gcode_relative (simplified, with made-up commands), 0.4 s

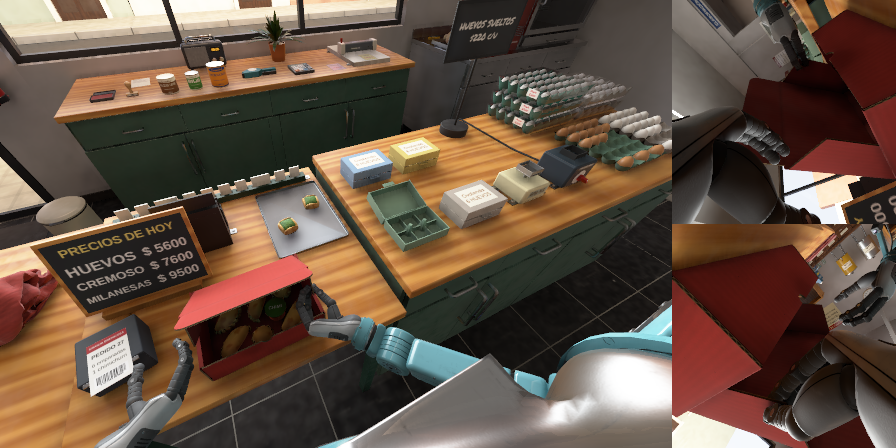R 420 -122 134, 100 1 10, -1 100 1, 0, tips 15 35 124, 20 47 124, 4 49 122. L 383 170 177, 100 -8 -6, 6 95 -30, 67, tips 15 -4 125, 21 -86 126, 4 -87 125. Base. Head -26 46. Camera 102 -35 687, 63 -30 -72, -43 -90 0

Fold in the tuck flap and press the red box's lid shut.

T1 G91 G1 X0.0 Y0.0 Z0.0 A-0.3 B0.0 C-0.1 S0.0
T1 M100 (index) 0.1 -1.0 -0.3
T2 G91 G1 X34.9 Y15.2 Z53.5 A-8.5 B13.6 C-1.6 S72.5
T2 M100 (thumb) -0.2 -2.2 0.1
